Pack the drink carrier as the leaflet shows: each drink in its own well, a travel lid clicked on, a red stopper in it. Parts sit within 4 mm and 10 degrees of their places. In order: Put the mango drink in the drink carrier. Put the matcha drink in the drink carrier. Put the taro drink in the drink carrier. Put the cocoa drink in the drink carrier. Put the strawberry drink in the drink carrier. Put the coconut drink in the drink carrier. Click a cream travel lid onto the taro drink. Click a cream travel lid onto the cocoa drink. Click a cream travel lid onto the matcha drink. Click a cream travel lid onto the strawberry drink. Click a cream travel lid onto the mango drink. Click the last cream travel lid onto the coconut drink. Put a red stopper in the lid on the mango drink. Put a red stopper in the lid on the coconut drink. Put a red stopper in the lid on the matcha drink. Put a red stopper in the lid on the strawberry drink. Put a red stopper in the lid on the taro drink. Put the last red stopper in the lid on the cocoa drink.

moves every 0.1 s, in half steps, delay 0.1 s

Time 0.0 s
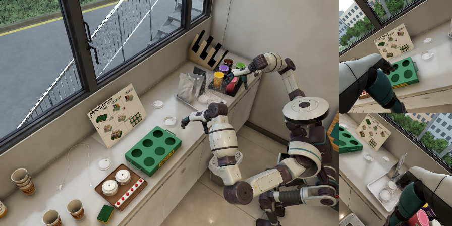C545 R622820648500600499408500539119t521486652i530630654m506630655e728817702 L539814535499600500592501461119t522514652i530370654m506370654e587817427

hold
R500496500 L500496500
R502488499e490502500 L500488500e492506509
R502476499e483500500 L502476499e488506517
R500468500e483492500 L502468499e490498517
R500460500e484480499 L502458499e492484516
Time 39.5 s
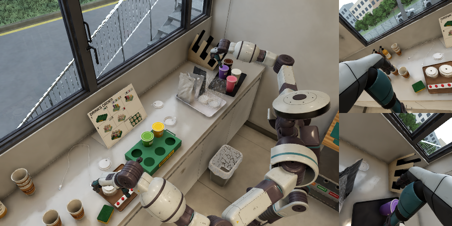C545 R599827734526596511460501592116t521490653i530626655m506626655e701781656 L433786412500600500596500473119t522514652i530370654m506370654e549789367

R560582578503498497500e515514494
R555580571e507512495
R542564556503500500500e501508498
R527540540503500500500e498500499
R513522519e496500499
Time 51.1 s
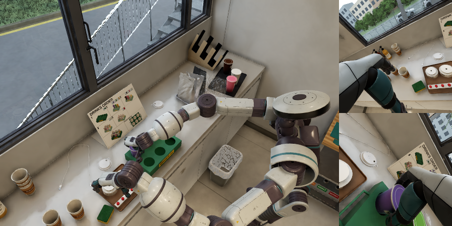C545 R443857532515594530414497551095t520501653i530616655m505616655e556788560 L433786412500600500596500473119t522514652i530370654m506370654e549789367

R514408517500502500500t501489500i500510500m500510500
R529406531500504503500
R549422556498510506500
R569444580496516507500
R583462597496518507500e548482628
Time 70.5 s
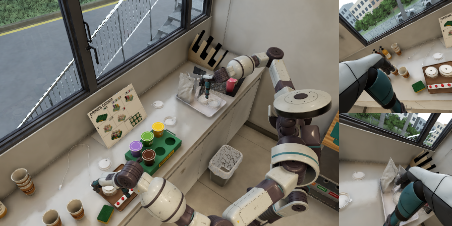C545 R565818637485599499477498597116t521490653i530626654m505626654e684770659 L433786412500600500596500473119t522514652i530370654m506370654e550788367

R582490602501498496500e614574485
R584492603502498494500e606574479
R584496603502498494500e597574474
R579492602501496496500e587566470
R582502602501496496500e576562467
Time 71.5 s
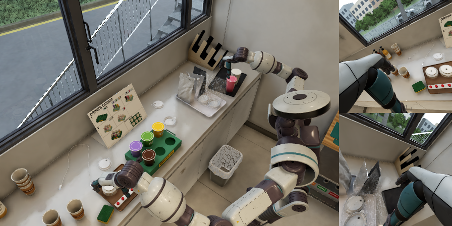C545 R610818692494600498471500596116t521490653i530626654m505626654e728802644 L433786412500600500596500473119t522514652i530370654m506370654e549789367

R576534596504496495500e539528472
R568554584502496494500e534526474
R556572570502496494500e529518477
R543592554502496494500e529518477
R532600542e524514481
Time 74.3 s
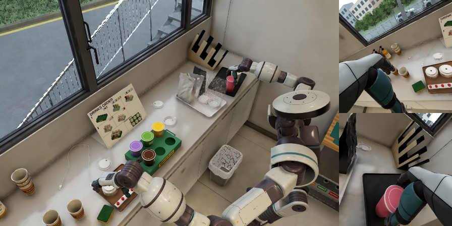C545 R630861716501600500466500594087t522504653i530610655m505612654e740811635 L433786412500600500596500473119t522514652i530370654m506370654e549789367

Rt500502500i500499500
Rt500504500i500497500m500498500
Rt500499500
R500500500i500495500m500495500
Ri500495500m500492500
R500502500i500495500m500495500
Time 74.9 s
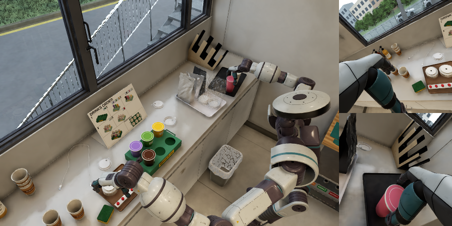C545 R630861716500600500466500594079t522506653i530605655m506606654e740811635 L433786412500600500596500473119t522514652i530370654m506370654e549789367

Ri500501500m500495500
Rt500504500i500498500m500499500
R500496500t500511500i500494500m500498500
R500476500t500517500i500489500m500496500e501504498
R498452499t500517500m500495499e499498502
R494418495t501517499i499487499m500493498e495492506
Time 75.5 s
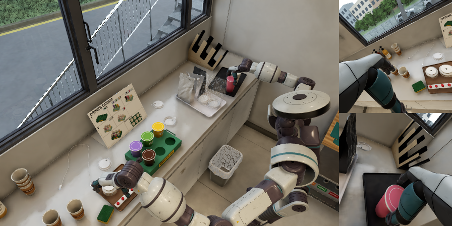C545 R630859716500600500466500594075t521509653i530604655m505604655e740811635 L433786412500600500596500473119t522514652i530370654m506370654e549789367

R490390487500500500500e486484514
R482376478500502500500m501493499e482480519
R474372468500504500500e475476524
R466374459e466474529
R460374454498504499500e459466534
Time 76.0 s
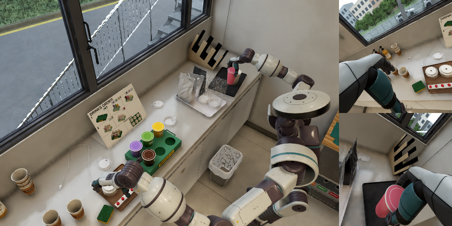C545 R626830711499600500468500595074t521509653i530603655m506603654e735806639 L433786412500600500596500473119t522514652i530370654m506370654e549789367

R455378447498504499500e451462537
R450384441500504497500e444456539
R442396432501504498500e443452538
R433408421500504500500e441446537
R425428409498504499500e434444536
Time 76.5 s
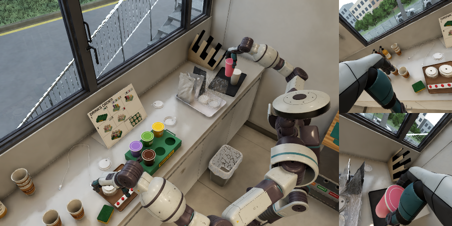C545 R613801696500600500471499596074t522509653i530603655m506603655e721795649 L433786412500600500596500473119t522514652i530370654m506370654e549789367

R420446403498504499500e428442534
R415468399498504499500
R414484397500504500500
R413494395500504500500
R415502393
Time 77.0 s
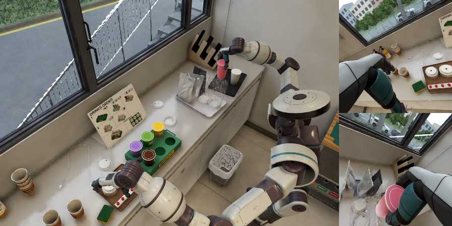C545 R591792670500600501475499597074t522509653i530603655m506603655e702779656 L433786412500600500596500473119t522514652i530370654m506370654e549789367

R415508396497504500500
R415510396
R415514396500504500500e395438504
R416518397e390434498
R418522398500502500500e390438492
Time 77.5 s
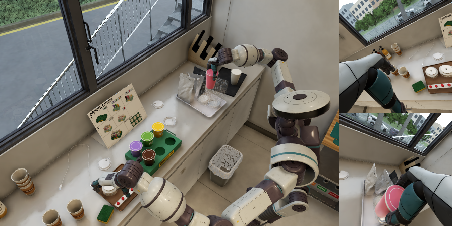C545 R569795642500600501479499598074t522509653i530603655m506603655e675763658 L433786412500600500596500473119t522514652i530370654m506370654e549789367

R418526398497504500500e381448484
R418528398e377458479
R417530400499502502500e374466471
R417530400499502502500e378448459
R418534398500504500500e377430445
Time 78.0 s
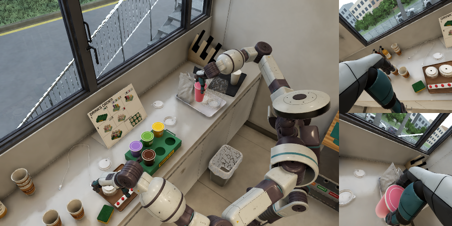C545 R546803615500600500482500598074t522509653i530603655m506603655e642751652 L433786412500600500596500473119t522514652i530370654m506370654e549789367

R419528397500504500500e382428436
R421528398499504502500e381456433
R421534401e383482432
R418530401499502502500
R418532401500504500500
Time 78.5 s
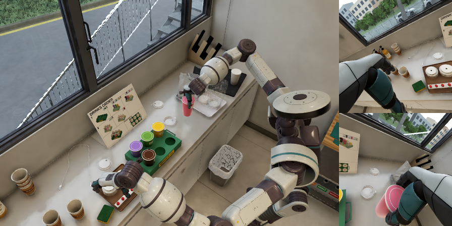C545 R524813588500600500485500599074t522509653i530603655m506603655e610740633 L433786412500600500596500473119t522514652i530370654m506370654e549789367

R418530398e396480406
R418530398499502502500e402476398
R421528398500504503500e407494399
R421534398e410520402 Le499506502
R418532401499504502500e417530403
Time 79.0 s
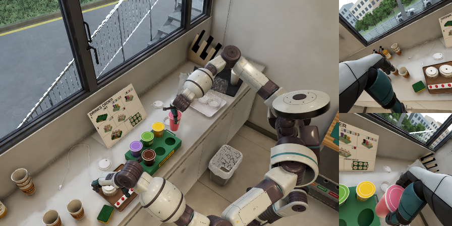C545 R502822561501600500489500599074t522509653i530603655m506603655e582740607 L433787412500600500596500473119t522514652i530370654m506370654e549790367

R419528407e425528399
R428532412499502502500
R446540430502502501500
R463544454
R483550480
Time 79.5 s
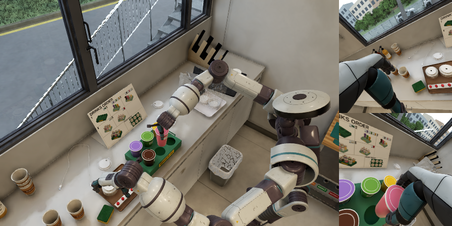C545 R483832538501600500492500600074t522509653i530603655m506603655e566749583 L433787412500600500596500473119t522514652i530370654m506370654e549789367

R496546499499500502500
R501528506
R502506504
hold
hold
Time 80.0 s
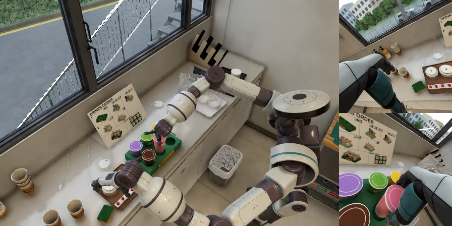C545 R482840537500600500492500600074t522509653i530603655m506603655e565753583 L433786413500600500596500473119t522514652i530370654m506370654e549789367

hold
hold
R502512501501500498500
R502530501503500497500
R502546501503500497500
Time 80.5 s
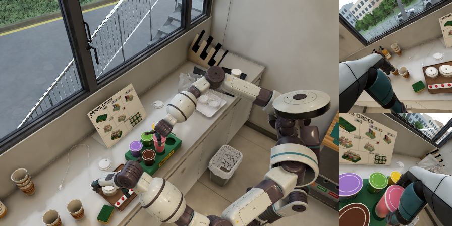C545 R482842537501600501492500600074t522509653i530603655m506603655e564755582 L433786412500600500596500473119t522514652i530370654m506370654e549789367

R500550500
R501554498
R501552498
R501538498
R501526498
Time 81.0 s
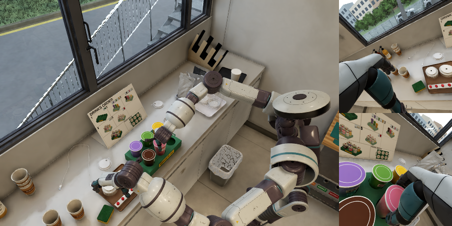C545 R482857537502600501492499600074t522509653i530603655m506603655e562763580 L433786412500600500596500473119t522514652i530370654m506370654e549789367

R500516500
R502512501
R502506501
hold
hold
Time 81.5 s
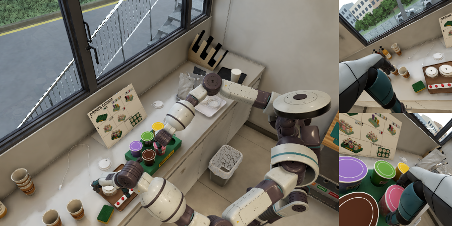C545 R482860537502600502492499600074t522509653i530603655m506603654e562765580 L434786412500600500596500473119t522514652i530370654m506370654e549789367

R500506500
R500510500t501513500i500491499m500495499
Rt500504500i500497500m500498500
R502510501t500499500i500501500m500501500
hold
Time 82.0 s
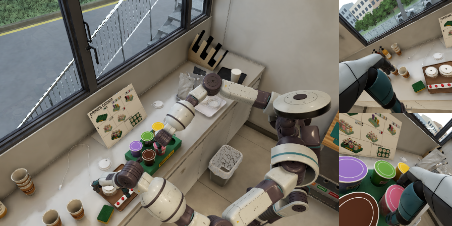C545 R482860537502600502492499600075t522508653i530603654m506603654e562765580 L434786412500600500596500473119t522514652i530370654m506370654e549789367

R500506500t500499500i500501500m500501500
Rt500499500i500501500m500502500
R500496500t500497500i500503500m500503500
R500486500t500494500i500508500m500508500
R500470500t500492500i500511500m500510500
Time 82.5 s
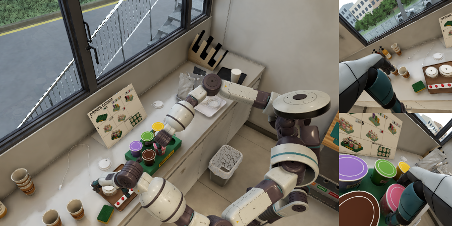C545 R482861537502600501492499600081t522505653i530606654m506606654e562765580 L433786412500600500596500473119t522514652i530370654m506370654e549789367

R502446501t500491500i500512500m500512500
R505428507t500490500i500511500m500511500
R515418520t500490500i500510500m500511500e519442524
R531422538t500495500
R550436565
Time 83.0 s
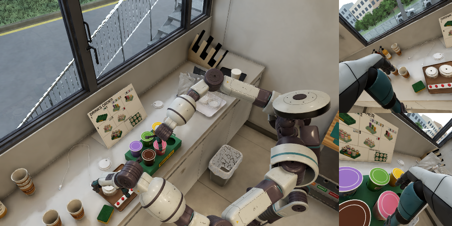C545 R484844540502600502492499600115t522490653i530625655m505624655e566753586 L433787412500600500596500473119t522514652i530370654m506370654e549789367

R565452585
R575464598
R578468601
R579468599
R577466598e585472589
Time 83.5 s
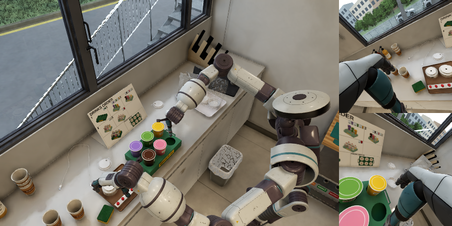C545 R502833563501600501491499600116t522489653i530626655m505626654e585744612 L433786413500600500596500473119t522514652i530370654m506370654e549789367

R577466598e590476585
R578468601e596484585
R578472601e601490578
R576466599e606488572
R577466598
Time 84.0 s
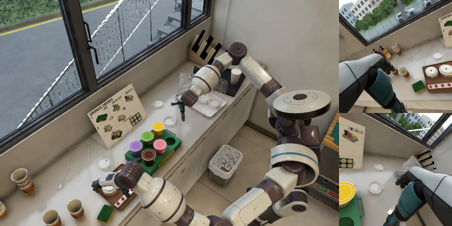C545 R523824589501600501491499600116t522490653i530626655m505626654e612739634 L433786412500600500596500473119t522514652i530370654m506370654e549789367

R579468599
R575460598
R579468599e620518555
R579470599500500500500e624522548
R576466599
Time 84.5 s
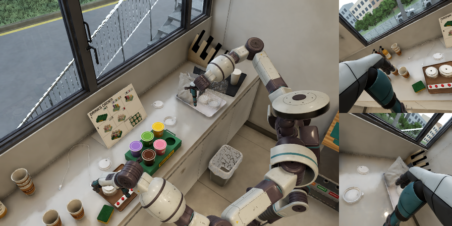C545 R544815616501600501491499600116t522490653i530626655m505626654e645743650 L433786412500600500596500473119t522514652i530370654m506370654e549789367

R577474598
R576472599e618568533
R578476601e616578526
R579482602
R579490602502502501500
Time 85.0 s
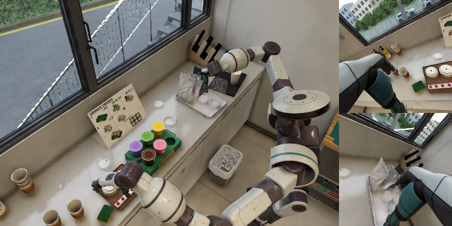C545 R565808642501600500491500600116t522490653i530626655m505626654e677761658 L433787412500600500596500473119t522514652i530370654m506370654e549789367

R581504600
R579514599
R578518601
R578522601
R578524601
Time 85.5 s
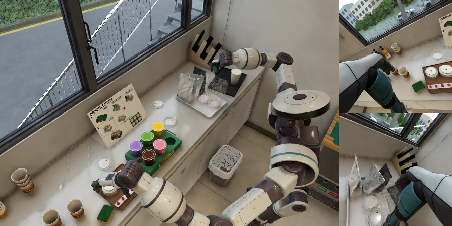C545 R587810669501600500491500600116t522490653i530626655m505626654e703782656 L433786412500600500596500473119t522514652i530370654m506370654e549789367

R578524601
R579526599
R577530598
R576536596
R574542595e551534472
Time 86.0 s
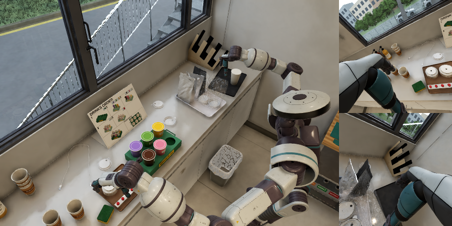C545 R608817696501600500491500600116t522490653i530626655m505626654e721795649 L433786412500600500596500473119t522514652i530370654m506370654e549789367

R574546595500500500500e546536473
R573550594e539532475
R571556593e535526477
R568564590e531524479
R565566585e525518482
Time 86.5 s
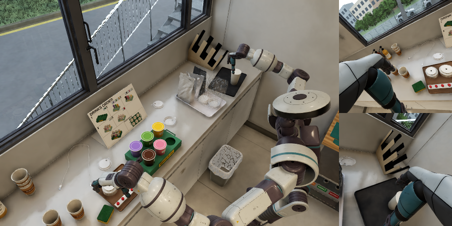C545 R628831721501600499491501600116t522490653i530626655m505626654e731803643 L433786412500600500596500473119t522514652i530370654m506370654e549789367

R562568582e520514485
R557564576e515512489
R545552558e509510492
R529536540e504508495
R512516520e501502498
